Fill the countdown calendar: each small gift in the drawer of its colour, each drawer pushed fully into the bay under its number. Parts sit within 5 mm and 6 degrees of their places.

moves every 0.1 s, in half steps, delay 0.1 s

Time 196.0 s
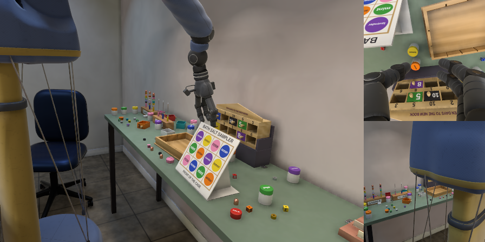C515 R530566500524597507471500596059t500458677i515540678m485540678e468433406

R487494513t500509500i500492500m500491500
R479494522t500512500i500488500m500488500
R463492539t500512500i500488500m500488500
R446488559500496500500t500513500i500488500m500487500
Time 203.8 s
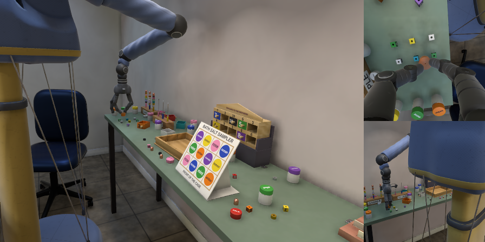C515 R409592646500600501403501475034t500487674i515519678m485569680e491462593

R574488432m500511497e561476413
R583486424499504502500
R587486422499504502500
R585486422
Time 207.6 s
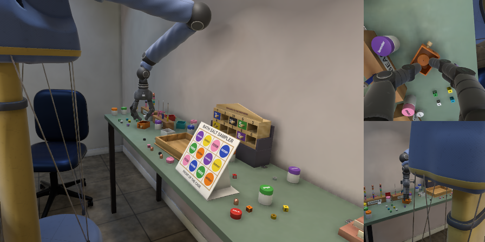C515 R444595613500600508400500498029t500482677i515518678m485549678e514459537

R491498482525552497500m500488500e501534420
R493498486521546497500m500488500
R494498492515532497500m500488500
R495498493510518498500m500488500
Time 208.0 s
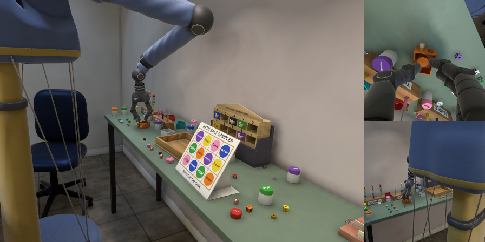C515 R444595610508597524406499535021t500482677i515518678m485532678e514465526

R495498496505508497500m500488500
Rt500502499i500497499m500498499
Rt500498500i500500501m500494500
R497498497i500501500m500495500
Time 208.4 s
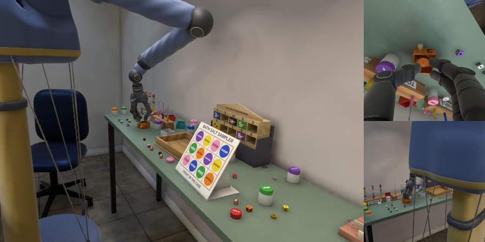C515 R444595610511596526408500539016t500482676i515517678m485523678e514466524

Ri500501500
hold
R497498500t500491500i500509500m500508500
R497500500t500483500i500517500m500517500
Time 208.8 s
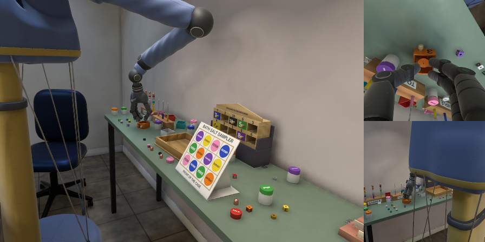C515 R444595609511596526408500539017t500480677i515519678m485519678e514466524

R497500500497500500500t500479500i500522500m500522500
R497500500t500485500
R497500500
hold
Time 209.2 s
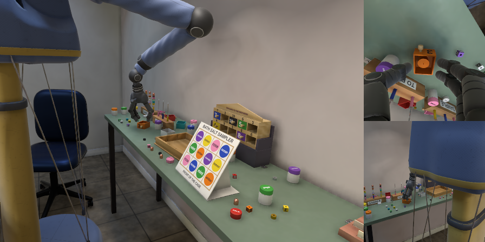C515 R444595609510596525408500539060t500458677i515540678m485540678e514466525

R496504499
R497510500
R497518500
R497526500500502500500
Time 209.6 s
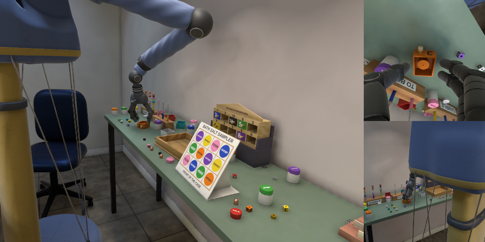C515 R444598609510596525408500539063t500457677i515542678m485542678e514468525

R497526500e497514495
R497520500e498508496
R497512500
hold
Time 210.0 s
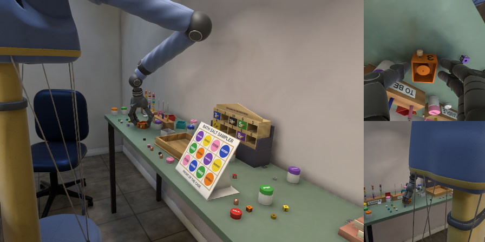C515 R444603609511596525408500539063t500457677i515542678m485542678e513471525

hold
hold
Rt500505500i500495500m500495500
hold
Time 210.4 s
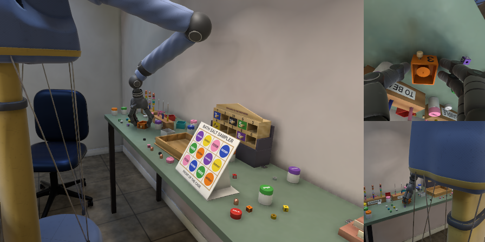C515 R444603609511596525408500539058t500459677i515540678m485540678e513471525

Rt500505500i500495500m500495500
Rt500505500i500495500m500495500
Rt500505500i500495500m500495500
Rt500501500i500499500m500499500
Rt500505499i500497499m500496499
Rt500511497i500493498m500492498
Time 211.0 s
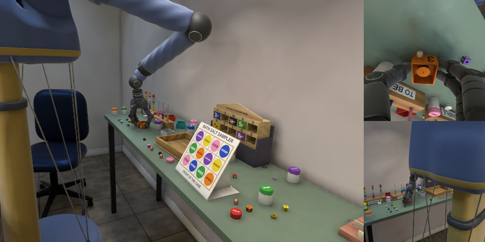C515 R444603609511596525408500539050t500463677i515536678m485536678e513471525

Rt500515496i500489498m500489498
Rm500489498
Ri500489498
Rt500514496
hold
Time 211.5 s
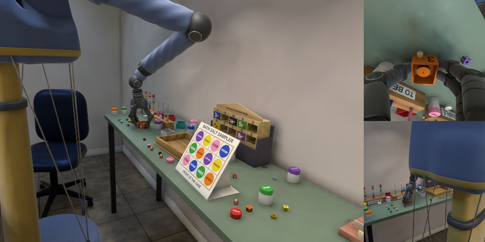C515 R444603609511596525408500539048t500465676i515535678m485535678e513471525

hold
R497490500
R500480497
R505466491
R511456483
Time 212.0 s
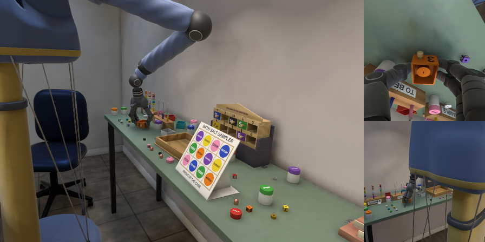C515 R445598608510596525408500539048t500465676i515535678m485535678e514469523

R521446471
R534440458500502497500e514448436
R543438447500504497500e511444421
R549442440500506497500e507446403
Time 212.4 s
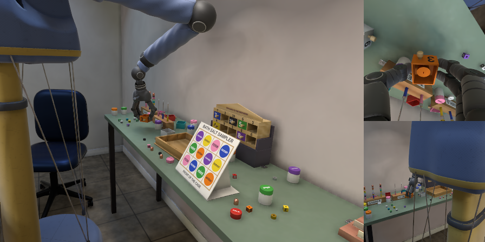C515 R451588600512596525409501541048t500465676i515535678m485535678e516458511

R558450429498510499500e501450382
R566458422498512499500e492456364
R570466418500514500500e479460356
R574474413500516500500e471458355
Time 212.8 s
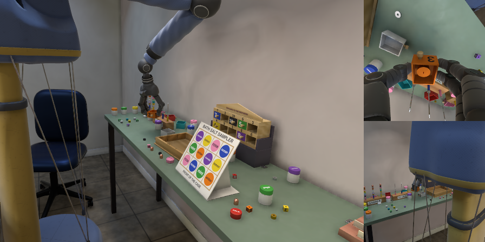C515 R466579584514596524412501548048t500465676i515535678m485535678e515449484

R575478412500516500500
R575480412500516500500
R575484412498518499500
R575488412500518497500
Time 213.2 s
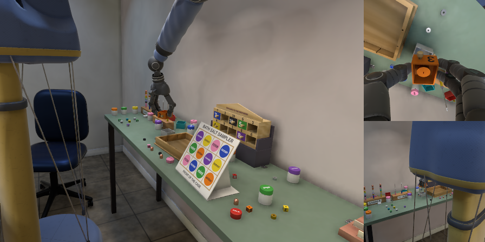C515 R482575564517596522419501558048t500465676i515535678m485535678e506442455

R576490410500516497500
R578490409500516500500
R576492410500518500500
R576494410500518497500
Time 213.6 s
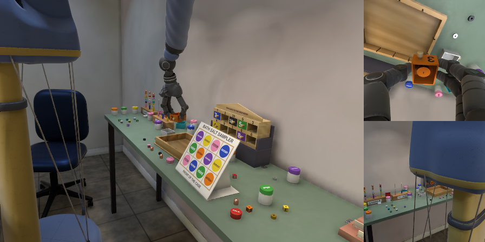C515 R502574542520596519428501569048t500465676i515535678m485535678e493438433

R576492410500516497500
R576492410500516500500
R576492410500518500500
R577492413501518498500
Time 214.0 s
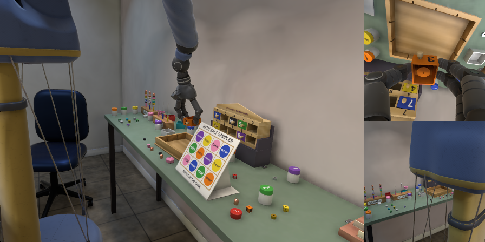C515 R519573523522596517437501578048t500465676i515535678m485535678e481434418

R575492412500516497500e453492453
R576490410498516499500e458496460
R576488410498516499500e463500467
R575486412500516500500
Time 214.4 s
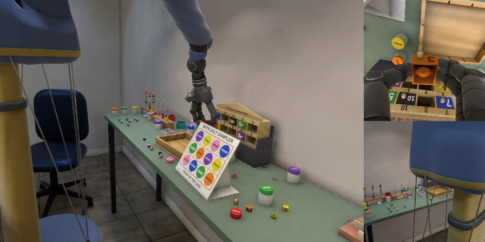C515 R536571504524596514446501584048t500465676i515535678m485535678e472432409

R571486413500512500500
R572482419498508499500
R566482432498506499500
R559484447500504500500
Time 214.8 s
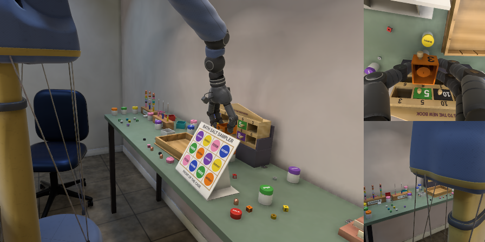C515 R549569489524596513451501587048t500465676i515535678m485535678e467431405

R552486468
R542488483500500500500
R531492497
R520494504
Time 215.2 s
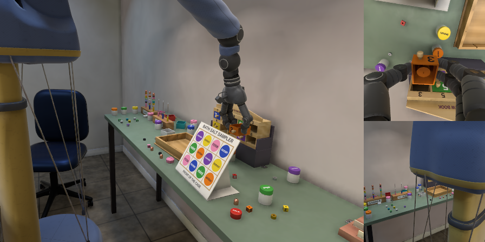C515 R559567484524596514451500587048t500465676i515535678m485535678e469431407

R507494504t500513497m500488497
hold
hold
hold
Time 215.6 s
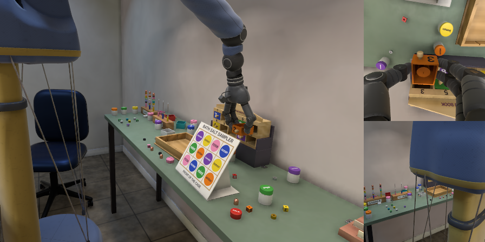C515 R561567484524596513452500587048t500465676i515535678m485535678e470431408

R499498502
R503498503
R505498504
R505498504502500501500
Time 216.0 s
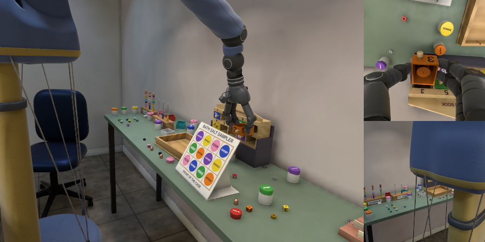C515 R562568485524596513451500587048t500465676i515535678m485535678e471431408

R506498505
R506496505
R505496504
R505498504
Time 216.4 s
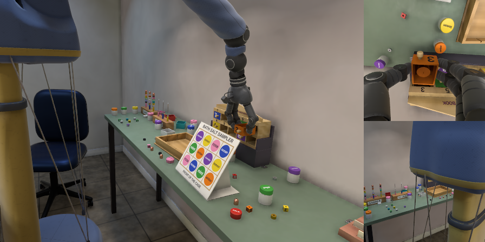C515 R564568486523596514451499587048t500465676i515535678m485535678e472432410

R506498505
R506496505
R506496505
R506496505
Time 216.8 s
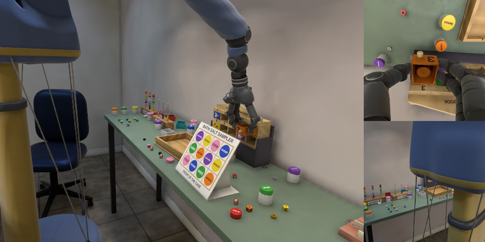C515 R566568487523596514451499587048t500465676i515535678m485535678e474432411

R506496505
R506496505
R505496504
hold
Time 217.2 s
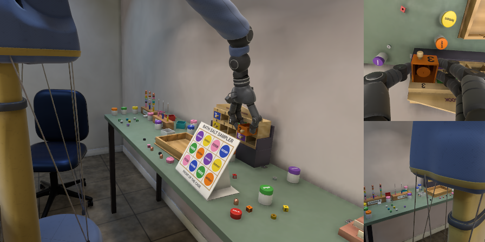C515 R567568488523596514451499587048t500465676i515535678m485535678e475432412

R499496502
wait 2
Rt500510498i500491498m500491498
Rt500503499i500497499m500497499
Rt500499500i500501500m500501500
Rt500498500i500502500m500502500
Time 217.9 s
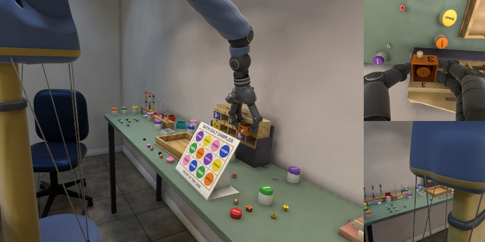C515 R568568488523596514451499587051t500463676i515536678m485536678e475432413

Rt500497500i500503500m500503500
Rt500497500i500504500m500504500
Ri500503500
Rm500504500
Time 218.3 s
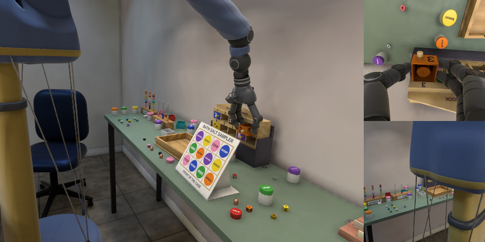C515 R568568488523596514452499587057t500460676i515540678m485538678e475432412

R496494499
R485492493m500504500
R472492487
R451494475m500501500e464500471
R434496467t500499500m500499500e454504462
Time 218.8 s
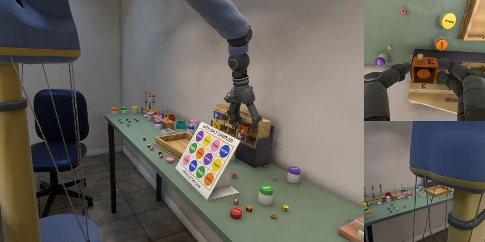C515 R562567485524596514452500587059t500460676i515540678m485541678e471432408

R440498463
R459502469
R485508462499498502500
R508512455
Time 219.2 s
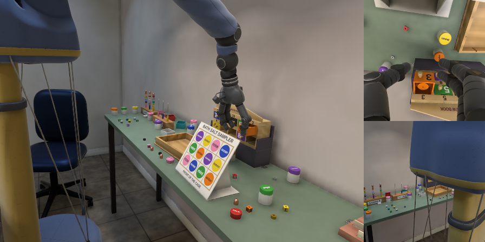C515 R553568478524596514451500587059t500459676i515540678m485541678e463431402

R524510455499500502500
R528506463
R527500483
R523496503
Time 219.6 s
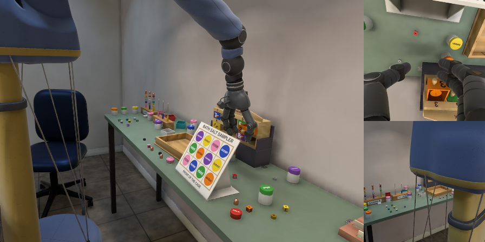C515 R559571469523597513451500587059t500459676i515540678m485540678e464431403

R524496515
R526496516
R526496519
R524496517
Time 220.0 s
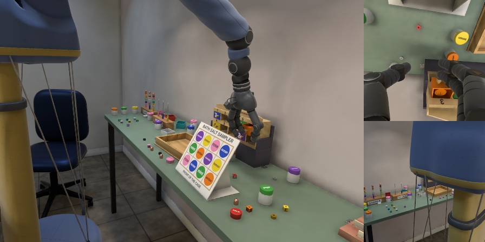C515 R565571472522597513451500587059t500459676i515540678m485540678e469431407

R526496516m500500501
R523494516
R521494515
R518496512
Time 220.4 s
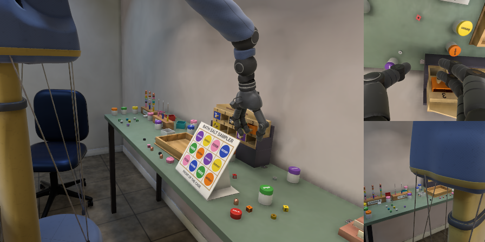C515 R571570476523597513451500587059t500459676i515540678m485540678e473432411

R509498508
R503496503
hold
hold
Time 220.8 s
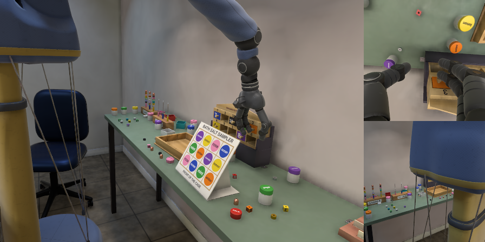C515 R572570476522597513450500587059t500459676i515540678m485541679e474432412

R490498500t500504500i500496500m500495499
R477498497t500512500i500488500m500487499
R453500500500500500500t500512500i500488500m500488500
R430500510500496500500t500512500i500488500m500488500e475502480
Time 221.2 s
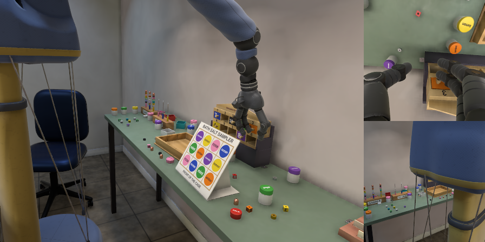C515 R568571477523597513450500587040t500468677i515531678m485531678e472431409

R412502529500488500500t500511500i500488500m500488500e475504480
R404504551499476502500t500504499i500497499m500497499e486502489
R406506568497462503500t500502500i500498500m500498500e503500503
R414508579498450506500t500503499i500497499m500498499e515502513
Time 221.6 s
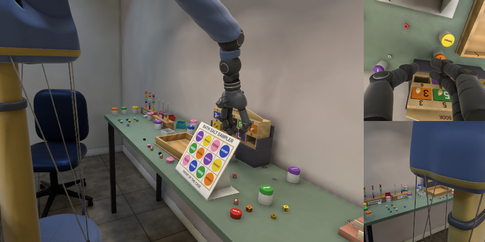C515 R551572484521597515440500580023t500477676i515522678m485522678e468432406

R421508583496442505500t500511497i500491498m500491498
R427504582496436505500t500501500i500500501m500500501
R430502582496434505500t500505498i500496499m500496499
R431502581495434503500t500496502i500502501m500502501
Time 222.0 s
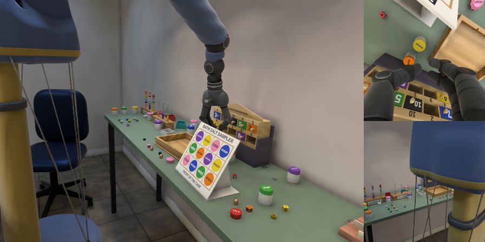C515 R533574504509598519409500542014t500482675i515519677m485519677e474432411

R432504584496434502500t500503499i500497499m500497499
R430504585496434502500t500507498i500494498m500494498
R432504584494434501500t500498501i500501501m500501501
R435502586493434499500
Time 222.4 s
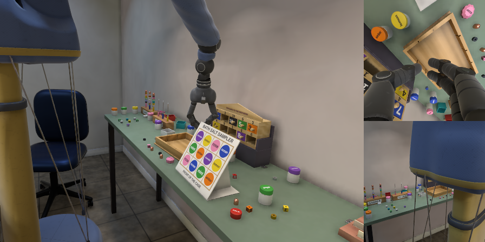C515 R520575519500599517400500500006t500486674i515515676m485515676e484434422

R433502588493434499500e561512574
R432504586496434499500e559510579
R435502586496434499500
R433504585494434498500
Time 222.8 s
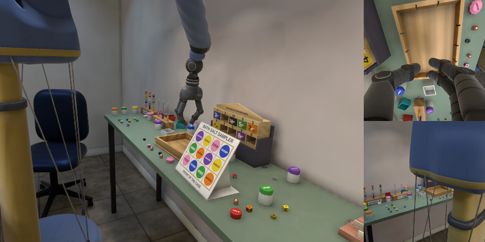C515 R507577538494599512412500452016t500480676i515518678m485519678e497437439

R432502586495434496500
R433502588497434495500e553512606
R433502588497434495500e551510612
R433502588497434495500e546514618
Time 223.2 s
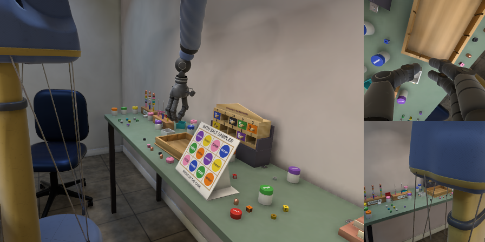C515 R493578556494600505445501416016t500480676i515518678m485519678e509440462

R433504585497434495500e540514621
R432504586499436494500e533514620
R432502589499436494500e528514624
R431504591499438494500e523516627
